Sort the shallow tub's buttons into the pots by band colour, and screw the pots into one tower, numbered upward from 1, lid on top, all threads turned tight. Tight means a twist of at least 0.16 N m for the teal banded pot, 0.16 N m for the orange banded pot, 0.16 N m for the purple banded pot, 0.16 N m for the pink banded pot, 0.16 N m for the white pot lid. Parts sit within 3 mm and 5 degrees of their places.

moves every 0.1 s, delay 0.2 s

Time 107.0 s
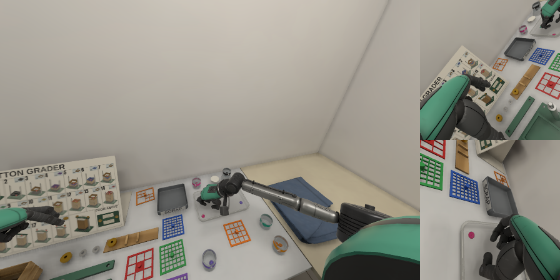C529 R503644358505599513404501527012t517528606i517566608m506544574r490540566l478539559e589581296 L400592291500600500489500401096t515512623i524395624m506394625r490460566l478461560e378542184

R499502531501473501500
R500501522501481500500
R501500513501489500500
R501500505501495499500
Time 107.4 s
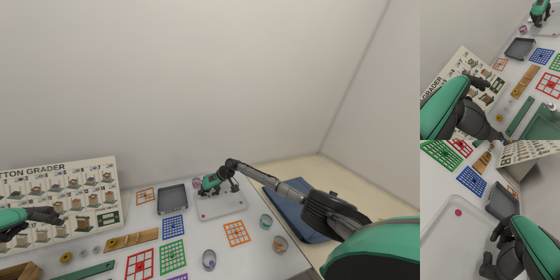C529 R503646373497599513401500484012t517528606i517566608m506544574r490540566l478539559e572581306 L400592291500600500489500401096t515512623i524395624m506394625r490460566l478461560e378542184

hold
hold
hold
R500507501
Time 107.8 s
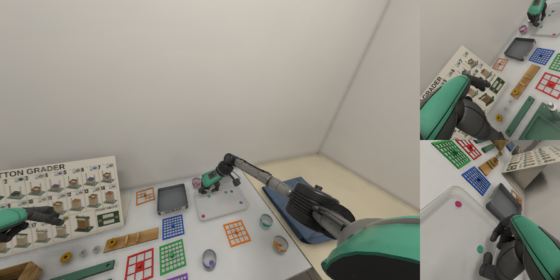C529 R503646377496599514404500474012t517528606i517566608m506544574r490540566l478539559e566580309 L400592291500600500489500401096t515512623i524395624m506394625r490460566l478461560e378542184

R499514501
R499517500
R499516500
R500513500
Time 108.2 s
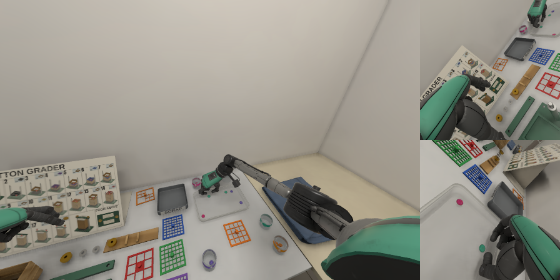C529 R503649377497599514403500474012t517528606i517566608m506544574r490540566l478539559e565581309 L400592291500600500489500401096t515512623i524395624m506394625r490460566l478461560e378542184

R500509500
R500505500
R501504500
hold
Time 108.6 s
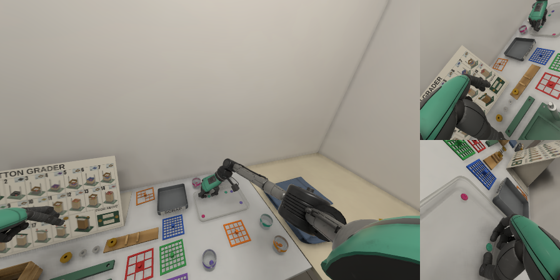C529 R503654377496599514403500474011t517528606i518565607m506544574r490540566l478539559e561582309 L400592291500600500489500401096t515512623i524395624m506394625r490460566l478461560e378542184

Rr500501501
hold
Ri500500501r501501501
Rt500503500i500498501
Rt500505500i500496501
hold
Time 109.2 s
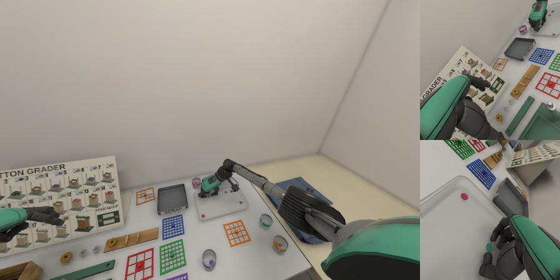C529 R502654377496599514403500474011t517528606i518565607m506544574r490540566l478539559e561582309 L400592291500600500489500401096t515512623i524395624m506394625r490460566l478461560e378542185

Ri500496501r499500500
Rt500502500i500496501
Ri500496501
Rt500502500i500496501
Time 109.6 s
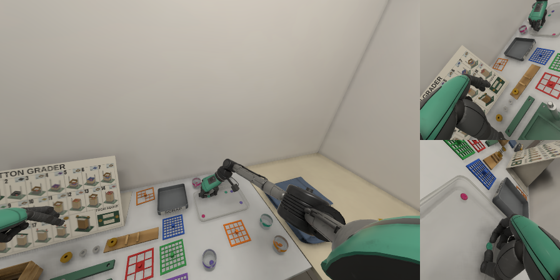C529 R502654377496599514403500474005t517533606i518562607m506544574r490541566l478539559e561582309 L400592291500600500489500401096t515512623i524395624m506394625r490460566l478461560e378542185

Rt500500499i500499500m500500499r500500499
Ri500499499m500500497r500500497l501501498
R502501499t501502498i501497499
R501497499t501503499m500500497r500500497l501500497
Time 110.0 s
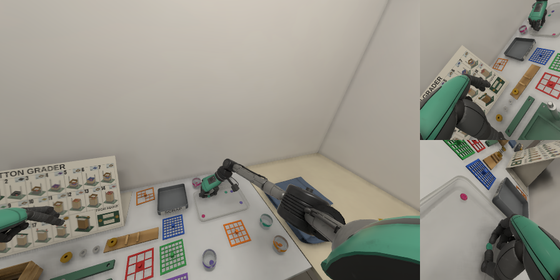C529 R502654377496599514403500474004t517533606i518560607m506544574r490540566l478539559e561582309 L400592291500600500489500401096t515512623i524395624m506394625r490460566l478461560e378542185

R501491500i500498500m500500497r500500497l500500498
R500486500m500500497r500500497l500500498
R500483500i500498499m500500497l500501498
R500484499r500501498
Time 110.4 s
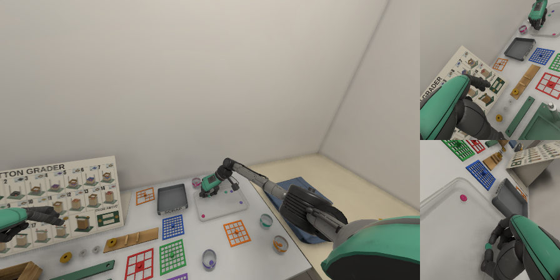C529 R503652377497599514403500474002t518534606i519559607m506544570r490540562l479539556e562582309 L400592291500600500489500401096t515512623i524395624m506394625r490460566l478461560e378542184

R501490500
hold
hold
hold
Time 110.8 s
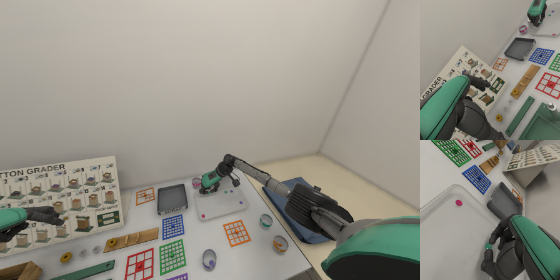C529 R503647377497599514403500474002t518534606i518559607m506544567r490541560l479540554e565581309 L400592291500600500489500401096t515512623i524395624m506394625r490460566l478461560e378542184

R503497498
R509495494499500500500e514497498
R521494487
R532493481
R545494474500500501500
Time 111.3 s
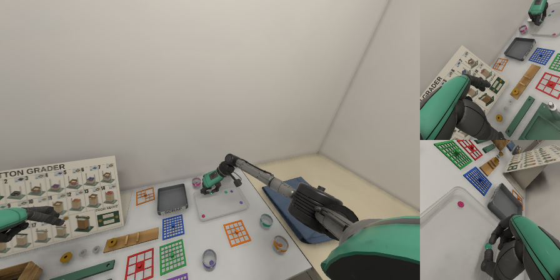C529 R505646375497599513403500474002t518534606i518559607m506544567r490541560l479540554e568580309 L400592291500600500489500401096t515512623i524395624m506394625r490460566l478461560e378542184

R553494469
R558496465499500501500
R559496465
R560497465e549464471
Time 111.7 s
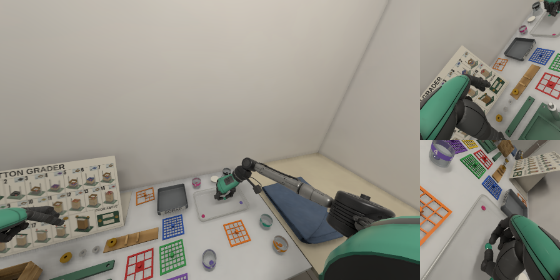C529 R523643364496599514403500474002t518534606i518559607m506544567r490541560l479540554e587578300 L400592291500600500489500401096t515512623i524395624m506394625r490460566l478461560e378542184

R559497465
R556498467
R551499470499501500500
R541500477
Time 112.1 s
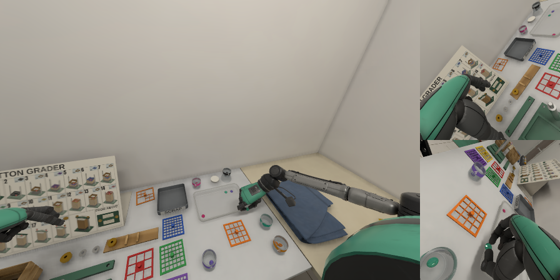C529 R547641350496599514404500474002t518534606i518559607m506544567r490541560l479540554e608564288 L400592291500600500489500401096t515512623i524395624m506394625r490460566l478461560e378542184

R529501484
R516501491
R507501496
hold
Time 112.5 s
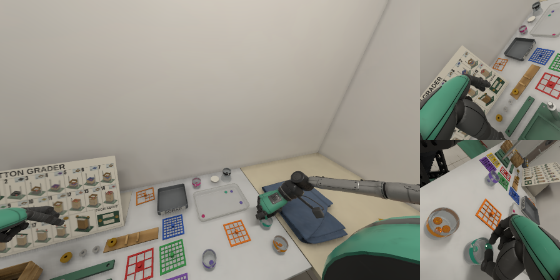C529 R562641341496599514403500474002t518534606i518559607m506544567r490541560l479540554e615547283 L400592291500600500489500401096t515512623i524395624m506394625r490460566l478461560e378542185

hold
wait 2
Rt500501500i500499500
Rt500499500i500501500
Rt500498500i500502500
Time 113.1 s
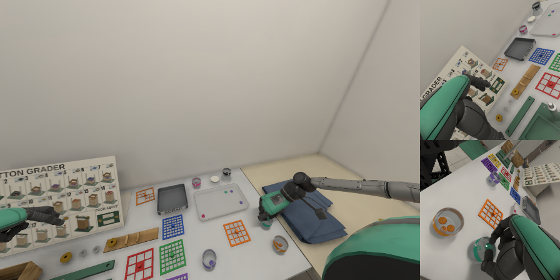C529 R563642340496599513403500474002t518534606i518559607m506544567r490541560l479540554e615545283 L400592291500600500489500401096t515512623i524395624m506394625r490460566l478461560e378542184

Rt500497500i500503500
Rt500495500i499506500m500500503r500500502l500500502
Rm500500505r500499503l500499503
Rm500500505r500499505l501498503
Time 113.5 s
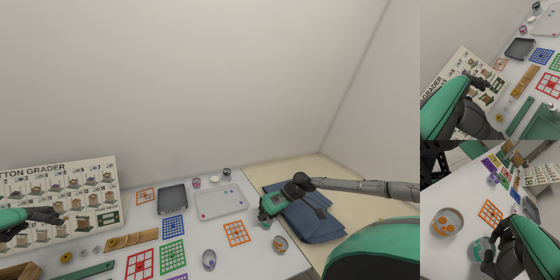C529 R563642340496599513403500474005t518532606i518560607m506544567r490541560l479540554e615545283 L400592291500600500489500401096t515512623i524395624m506394625r490460566l478461560e378542184

Rm500500504r500499503l501499503
R498499502500504500500r500500502l500500502
R495499505500510500500m500500502r500500501
R491498509500519500500r500500501l500500501
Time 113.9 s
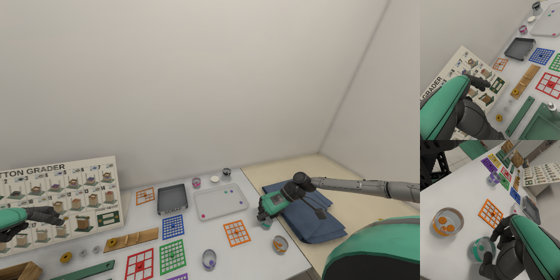C529 R563642340496599513403500474011t518529606i517565608m506543572r490540565l479539558e615545283 L400592291500600500489500401096t515512623i524395624m506394625r490460566l478461560e378542184

R487498513500526500500
R485499515500531499500
R485500516500532499500
R485499516500531500500
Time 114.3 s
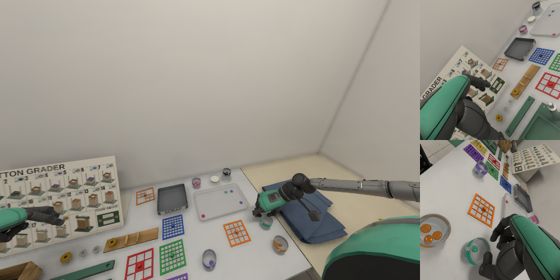C529 R559641344499599514400500498011t518528606i517566608m506543574r490540566l479539559e615543283 L400592291500600500489500401096t515512623i524395624m506394625r490460566l478461560e378542184

R486499514500527501500
R487500512500524500500
R488501511500523500500
R487501513501525500500
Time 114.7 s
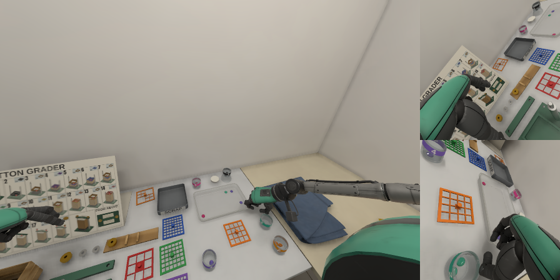C529 R554641350505599512408500539011t518528606i517566608m506543574r490540566l479539559e615545283 L400592291500600500489500401096t515512623i524395624m506394625r490460566l478461560e378542184

R486501514501527500500
R486501516501528500500e494537496
R485501519500532499500
R483503521500538499500
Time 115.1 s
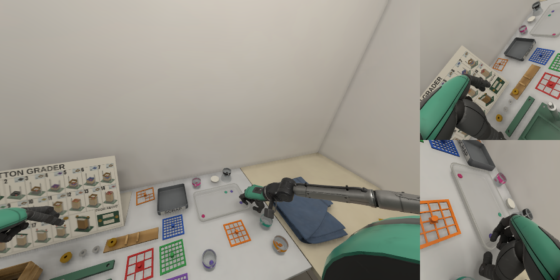C529 R549642355509599509427500568011t518528606i517566608m506543574r490540566l479539559e614552283 L400592291500600500489500401096t515512623i524395624m506394625r490460566l478461560e378542184

R480502524501542499500
R479503524501543499500
R479502524501543499500
R480503523500543499500
